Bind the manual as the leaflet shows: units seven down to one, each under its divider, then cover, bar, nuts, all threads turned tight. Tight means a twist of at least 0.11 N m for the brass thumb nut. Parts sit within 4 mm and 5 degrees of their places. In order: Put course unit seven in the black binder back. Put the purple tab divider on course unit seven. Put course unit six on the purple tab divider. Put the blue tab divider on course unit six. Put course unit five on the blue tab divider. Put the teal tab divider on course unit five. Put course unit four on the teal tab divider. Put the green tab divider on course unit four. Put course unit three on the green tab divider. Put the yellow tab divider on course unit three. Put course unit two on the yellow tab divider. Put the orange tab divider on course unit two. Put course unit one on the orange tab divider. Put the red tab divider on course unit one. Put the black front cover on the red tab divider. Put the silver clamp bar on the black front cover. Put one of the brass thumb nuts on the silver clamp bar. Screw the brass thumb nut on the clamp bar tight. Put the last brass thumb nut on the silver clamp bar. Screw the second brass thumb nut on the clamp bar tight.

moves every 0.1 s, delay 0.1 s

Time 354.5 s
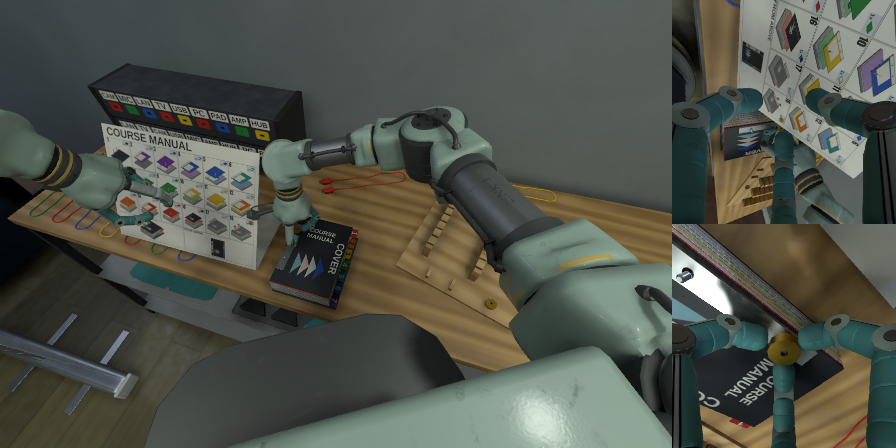C553 R474646356500600499511501599027t500477632i519510631m482510632e537563335 L408602343526589537455477586040t500528647i524486646m476486646e361554258 E487552

R502499499501488501500t500500501i501501501
R502498499501467501500m499501501
R502498499500447500500
R501498499500435500500
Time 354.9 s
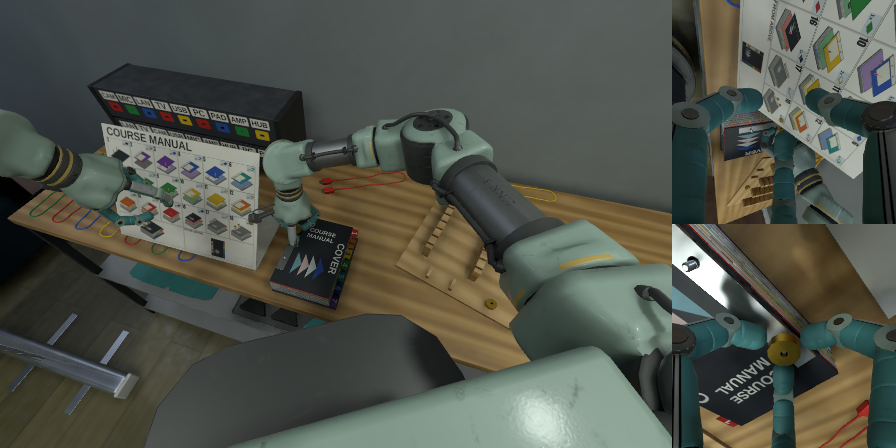C553 R474646356499600500493500600030t500477633i520511632m480511632e538563335 L408602343526589537455477586040t500528647i524486646m476486646e362554258 E487552

R501499499500431500500
R501499499500429500500
R502499500500428500500t500499500
R501498499500428500500
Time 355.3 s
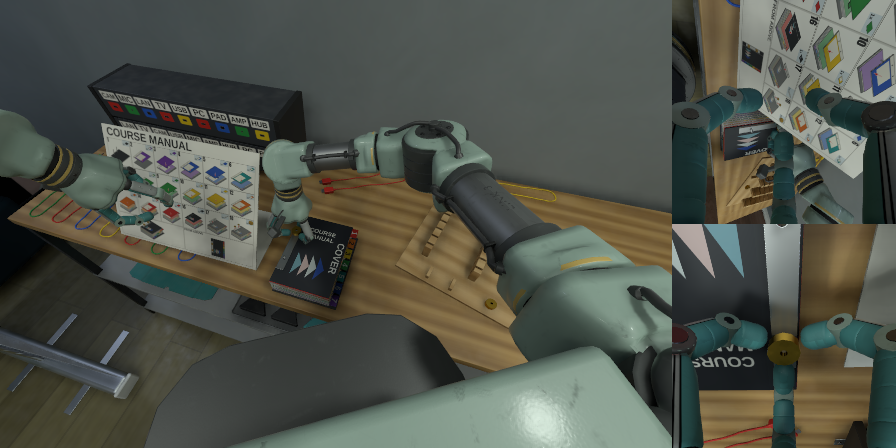C553 R474646356500600499427501568030t500477633i520511632m480511633e538567335 L408602343526589537455477586040t500528647i524486646m476486646e362554258 E487552

R501499499500428500500
R501498499500428500500
R501499499500428500500
R501498499500428501500
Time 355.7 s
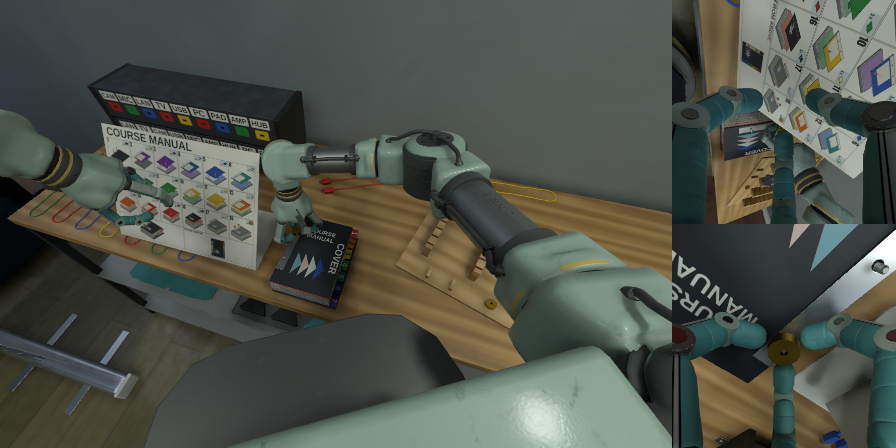C553 R474646356501600499400501496030t500476633i520511632m480511633e539571334 L408602343526589537455477586040t500528647i524486646m476486646e361554258 E487552

R501499499500428501500
R502499499500428500500
R502499499500428500500
R502499499500428500500
